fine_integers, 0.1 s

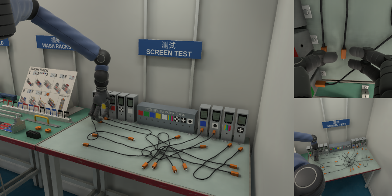R 650 -478 30, 12 6 -99, -81 59 -7, 22, tips 0 -23 159, 15 22 160, -15 22 160. Base. Camera -601 -590 543, 95 -12 -30, -12 -99 2
65023,-47771,2989,-13707,26747,-98,2217,0,-2284,15850,1517,2177,16017,-1517,2189,16015,0,0,0

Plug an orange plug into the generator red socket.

64942,-47661,2445,-13727,26812,77,1702,0,-1884,15850,1517,1777,16017,-1517,1789,16015,-1,-3,-1
